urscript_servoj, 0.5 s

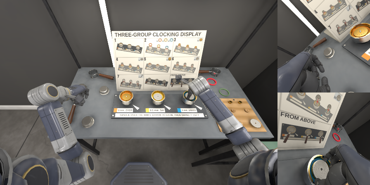R joints 58 44 -79 92 10 -83 65, 533 -322 63, 0 0 -100, 76 -65 0, 31, tips 15 14 125, 15 78 126, 6 44 68, -10 41 60, -22 40 55. L joints 17 16 9 111 19 -95 -29, 457 292 121, 1 0 -100, -98 19 -1, 4, tips 18 -33 106, 18 -61 108, 7 -43 74, -10 -40 66, -21 -39 60. Torso joints 665. Base. Head 0 53. Camera 108 -1 659, 60 0 -80, 0 -100 0
servoj([1.0153, 0.7725, -1.3759, 1.6003, 0.1780, -1.4419, 1.1329]) # right
rq_move(172) # right
set_thumb([0.015, 0.014, 0.125]) # right
set_index([0.015, 0.078, 0.126]) # right
set_middle([0.006, 0.044, 0.068]) # right
set_ring([-0.010, 0.041, 0.060]) # right
set_little([-0.022, 0.040, 0.055]) # right
servoj([0.2905, 0.2757, 0.1529, 1.9397, 0.3316, -1.6604, -0.5145]) # left
rq_move(244) # left
set_thumb([0.018, -0.033, 0.106]) # left
set_index([0.018, -0.061, 0.108]) # left
set_middle([0.007, -0.043, 0.074]) # left
set_ring([-0.010, -0.040, 0.066]) # left
set_little([-0.021, -0.039, 0.060]) # left
set_torso([0.665])
set_base([0.000, 0.000, 0.0000])
set_head([0.0002, 0.9252])

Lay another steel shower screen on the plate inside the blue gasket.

servoj([1.0163, 0.8112, -1.3610, 1.6330, 0.2175, -1.4831, 1.1271]) # right
rq_move(135) # right
set_thumb([0.015, 0.004, 0.125]) # right
set_index([0.015, 0.086, 0.126]) # right
set_middle([0.006, 0.044, 0.072]) # right
set_ring([-0.010, 0.040, 0.063]) # right
set_little([-0.022, 0.039, 0.058]) # right
rq_move(243) # left
set_index([0.019, -0.061, 0.108]) # left
set_middle([0.007, -0.044, 0.073]) # left
set_base([0.000, 0.000, 0.0002])
